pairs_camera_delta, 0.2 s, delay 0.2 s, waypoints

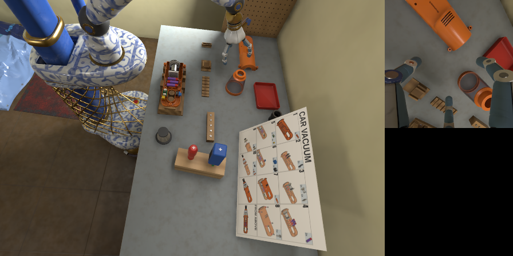R 207 -363 967, 19 44 87, 22 85 -48, 118, tips 0 -67 147, 58 33 147, -58 34 147. Base. Camera 1582, 8 -44 -90

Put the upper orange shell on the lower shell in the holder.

position x=+78 y=-41 z=+53 rotation rx=-3.5 ry=+1.2 rz=-13.9 grip=+1 thumb thumb_x=+0 thumb_y=+0 thumb_z=+0 index index_x=+0 index_y=+0 index_z=+0 middle middle_x=+0 middle_y=+0 middle_z=+0 | base forward=+0 left=+1 turn_left=+0.0
